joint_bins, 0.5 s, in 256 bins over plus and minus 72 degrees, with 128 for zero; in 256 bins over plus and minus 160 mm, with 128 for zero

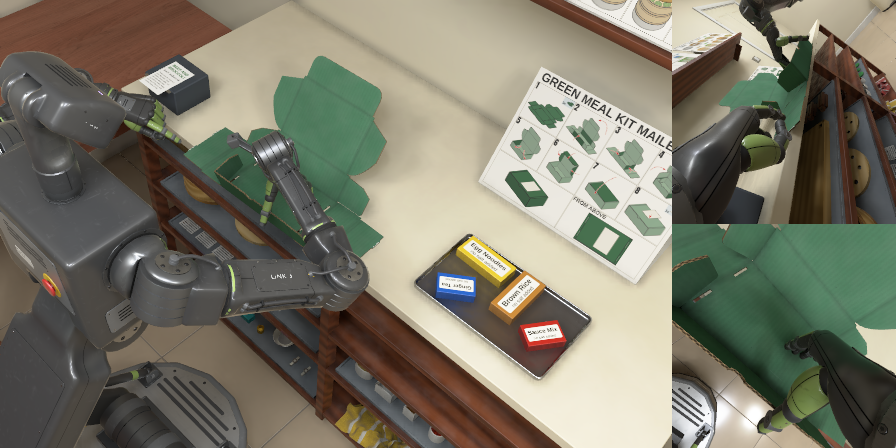R joints 65 27 -69 109 54 -97 60, 434 -55 885, -30 -6 -95, 93 18 -31, 96, tips 15 -13 123, 21 106 124, 4 108 125, -12 107 121, -28 104 102. L joints -14 57 13 103 118 -58 -92, 411 331 866, 47 -31 -82, -22 87 -45, 0, tips 33 -78 95, 29 -110 121, 5 -41 64, -10 -38 59, -22 -38 55. Torso joints 387. Base. Camera -288 -831 2084, 50 42 -76, 68 -73 5

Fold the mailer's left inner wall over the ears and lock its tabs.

128 128 128 128 128 128 128 255 128 129 127 128 128 128 128 126 128 128 128 128 128 128 128 134 116 118 119 123 130 118 0 128 128 128 128 128 128 128 128 128 128 128 128 128 128 128 128 128 128 128
